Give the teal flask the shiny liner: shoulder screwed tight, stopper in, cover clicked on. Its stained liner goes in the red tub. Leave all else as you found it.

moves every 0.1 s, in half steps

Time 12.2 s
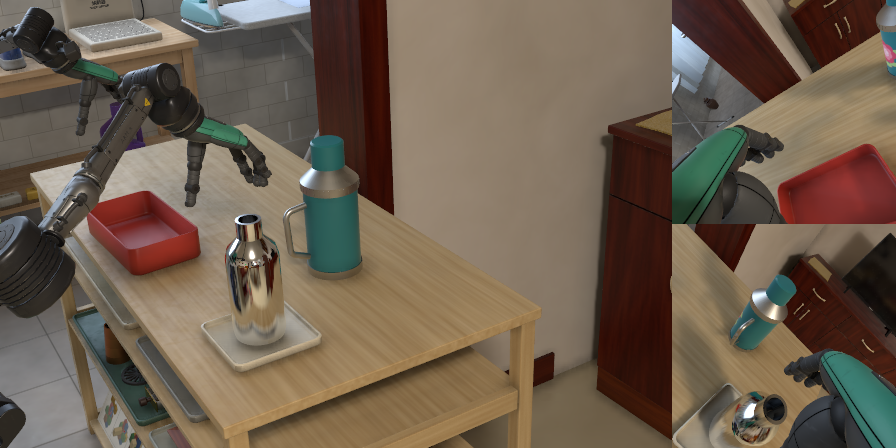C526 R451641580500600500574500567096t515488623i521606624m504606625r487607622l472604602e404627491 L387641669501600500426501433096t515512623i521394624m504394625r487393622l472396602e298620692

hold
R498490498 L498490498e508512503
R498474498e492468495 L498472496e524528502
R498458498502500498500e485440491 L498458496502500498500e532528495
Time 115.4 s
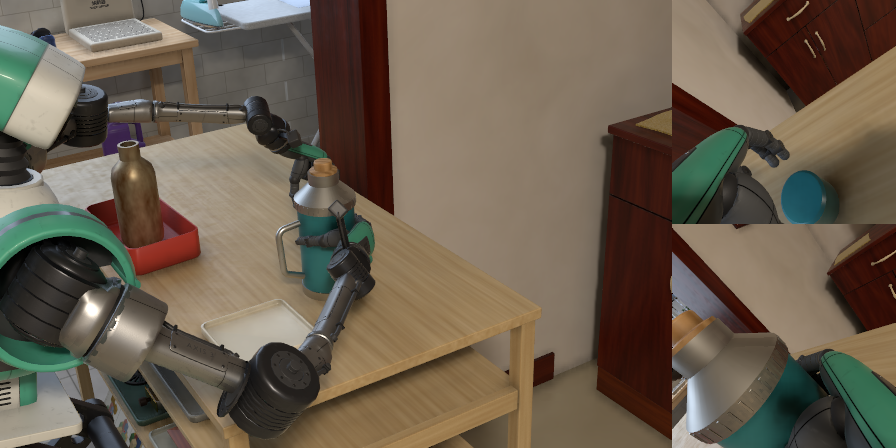C526 R490682622438520576577499564096t516490623i521606624m504601627r488601622l472599605e475674490 L480694685500600500418500443072t515496624i524410626m506410625r490460566l478460559e381630646

L498540496
L496540498t500496500i500502500m500503500
L496536498t500490500i500507500m500508500
L498528498t500487500i500511500m500512500
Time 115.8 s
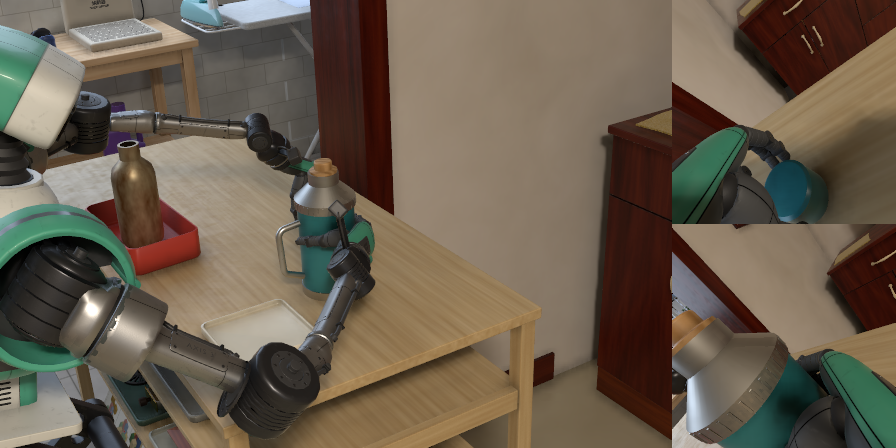C526 R490682622438520576577499564096t516490623i521606624m504601627r488601622l472599605e475674490 L480702685500600500418500443061t515490624i524414626m506415625r490460566l478460559e381633646

L498516498t500488500i500511500m500512500
Lt500501500m500499500
Lt501487499i499504500m500506499r500500499l501500499
Lt502471495i498510499m500512497r500500497l501500498
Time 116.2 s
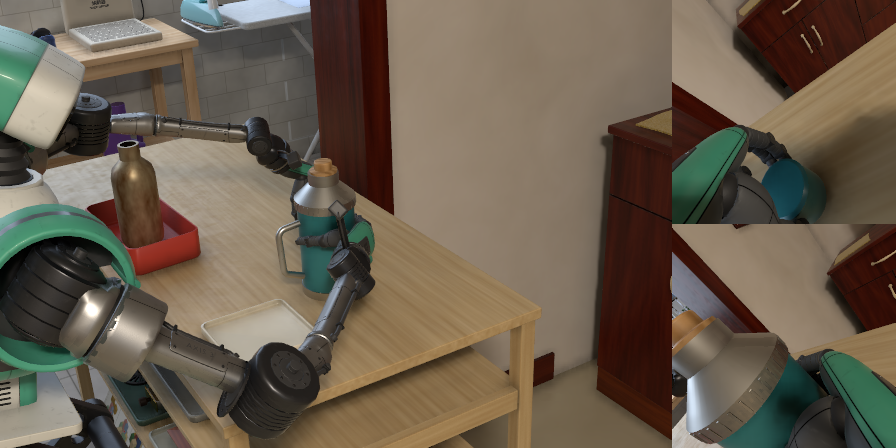C526 R490682622438520576577499564096t516490623i521606624m504601627r488601622l472599605e475674490 L480703685500600500418500443055t515488624i524418626m506419625r490460565l479460559e382634646

Lt503459489i498516497m499519495l501500497
L500502500i498517497r500500497
L500498500t503460488i498520496m500521494r500500497l500500498
L500480500t503461489r500500497l500500498
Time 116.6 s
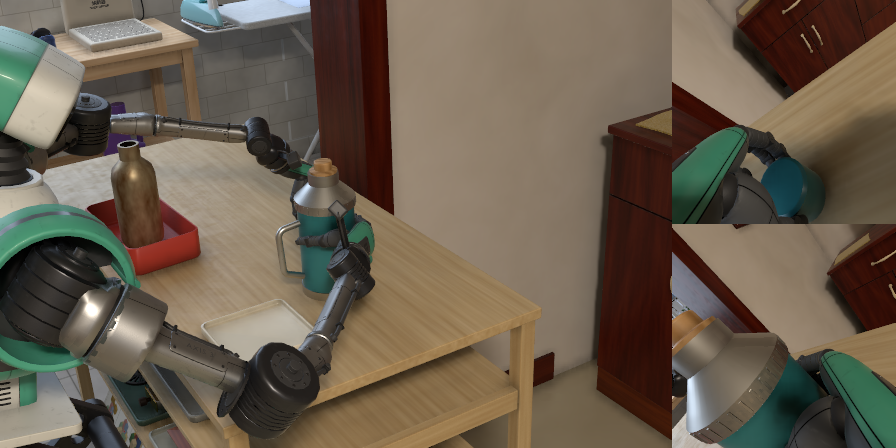C526 R490682622438520576577499564096t516490623i521606624m504601627r488601622l472599605e475674490 L480703685500600500418500443053t515486624i524418625m506419625r490460562l479460556e381634646

L500454498r500500497l500499498e492476503
L499424494e488464503
L501404488r500499497l500499498e488464503
L502394478500502500500e486458501
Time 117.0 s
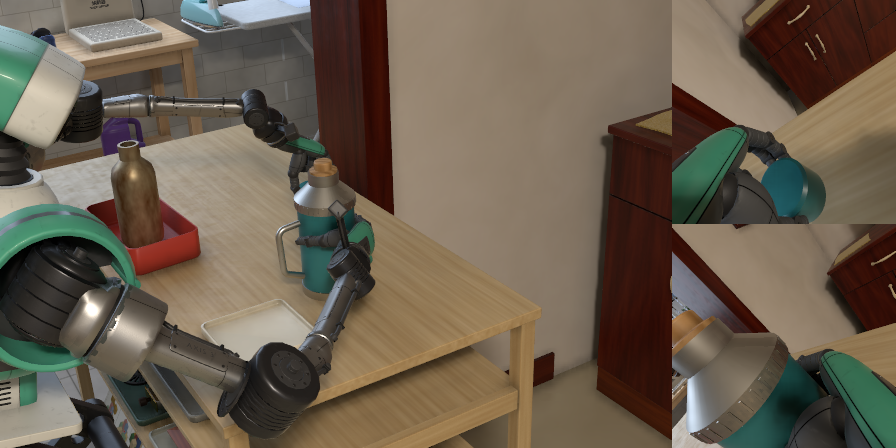C526 R490682622438520576577499564096t516490623i521606624m504601627r488601622l472599605e475674490 L480686683500600500418500443053t515486624i524419625m506419625r490459558l478459553e379628646

L503392470
L507394461r500499498l500499498
L508400451
L509404441
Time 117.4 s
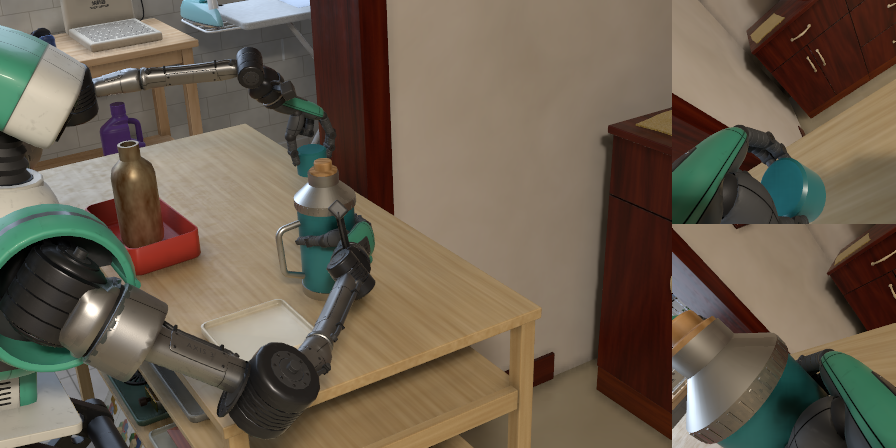C526 R490682622438520576577499564096t516490623i521606624m504601627r488601622l472599605e475674490 L481666675501600500417501443053t515486624i524419625m506419625r490458556l478458551e377620646

L510410435r499498499
L512416427e509460487
L513424419e515460487
L514432410500500502500e523462484
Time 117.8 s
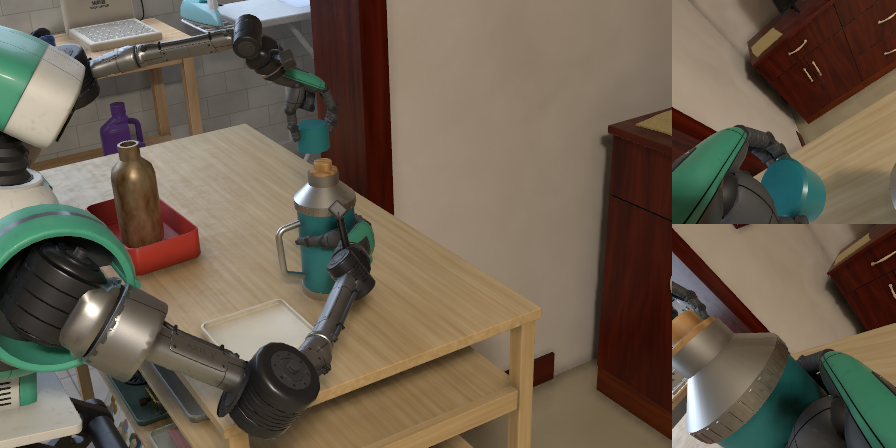C526 R490682622438520576577499564096t516490623i521606624m504601627r488601622l472599605e475674490 L484646657501600500418501443053t515486624i524419625m506419625r490457556l478458551e379612644

L514440406e523464482
L515450402
L517462400
L517478400
